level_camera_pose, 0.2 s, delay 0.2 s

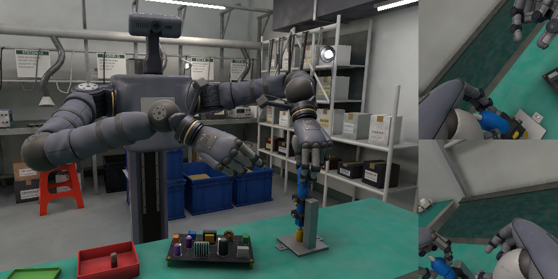R 99 161 617, 76 56 33, 39 0 -92, 16, tips 15 25 125, 15 69 125, 7 44 74, -10 40 66, -21 39 59. L 226 206 676, 0 100 0, -5 0 100, 22, tips 15 -28 124, 24 -64 126, 6 -65 126, -10 -43 56, -22 -41 51. Base. Camera 381, 0 18 98, 100 0 0
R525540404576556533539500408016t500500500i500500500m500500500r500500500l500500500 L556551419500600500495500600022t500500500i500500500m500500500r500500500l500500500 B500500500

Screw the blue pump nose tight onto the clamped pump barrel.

Rt500501500i500499500m500499500l501500500 L556551419500600500557500582007t500482495i499510497m500507497
